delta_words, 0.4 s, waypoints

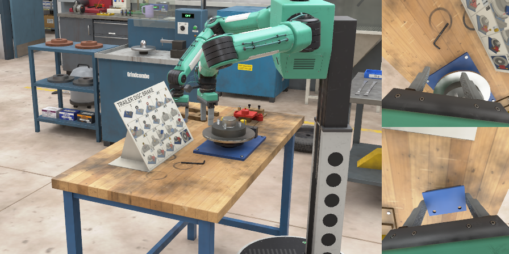R -66 762 2506, -1 100 0, -99 -1 14, 83. L 68 640 2099, 0 100 0, -35 0 94, 68. Base. Camera 806, 0 30 95, 100 0 0

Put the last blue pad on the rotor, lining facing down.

R right 121 up 57 near 76 cw 7 close 10 L right 0 B500500500
